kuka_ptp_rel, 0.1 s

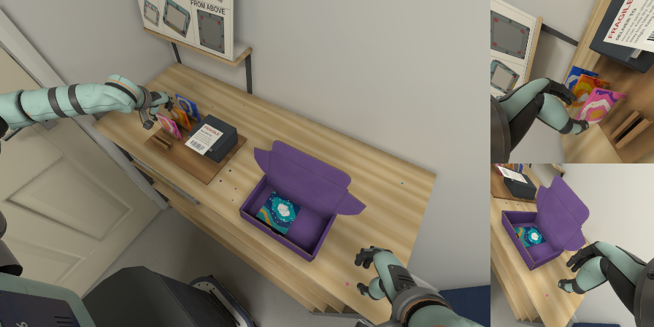R joints 32 58 -11 121 99 -97 50, 447 -229 178, -7 12 -99, 88 48 0, 26, tips 13 20 105, 18 59 105, 3 58 105. L joints 26 82 -28 113 67 -85 67, 468 455 118, -5 34 -94, -99 -13 1, 43, tips 13 -12 104, 18 -67 106, 4 -67 105. Torso joints 291. Base. Camera 281 -133 646, 36 40 -84, 68 -73 -6

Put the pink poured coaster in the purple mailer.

L: PTP_REL {A1 0.33, A2 -0.15, A3 -0.09, A4 0.06, A5 0.17, A6 -0.42, A7 0.17}
L: GRIP(42.7)
